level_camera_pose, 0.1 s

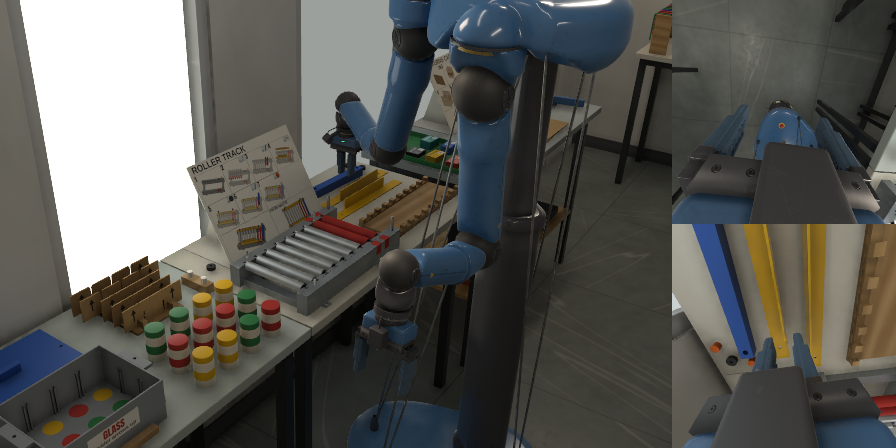R 48 980 2218, 0 100 -1, 83 0 -56, 26. L 102 933 1143, -11 99 -13, -77 0 63, 94. Base. Camera 1081, 1 47 88, 100 -2 0
R512745804500600499583500444026 L525733536489599487423500563094 B500500500

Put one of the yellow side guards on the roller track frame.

R512749807500600500581500442026
